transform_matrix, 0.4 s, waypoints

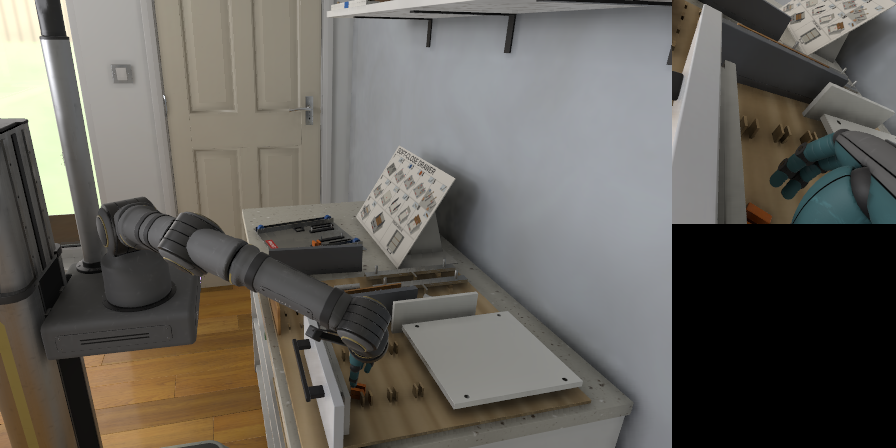R 471 -297 58, -14 11 -98, 62 78 0, 34, tips 13 16 104, 20 62 105, 5 63 105. Base. Camera 269 -963 627, 21 90 -37, 98 -22 2
matrix: -0.773 0.620 -0.137 0.471 0.610 0.785 0.108 -0.297 0.174 0.000 -0.985 0.058; gripper: 0.034; thumb: 0.013 0.016 0.104; index: 0.020 0.062 0.105; middle: 0.005 0.063 0.105
base: 0.000 0.000 0.000

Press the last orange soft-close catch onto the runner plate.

matrix: -0.759 0.638 -0.133 0.470 0.628 0.770 0.111 -0.297 0.173 0.000 -0.985 0.028
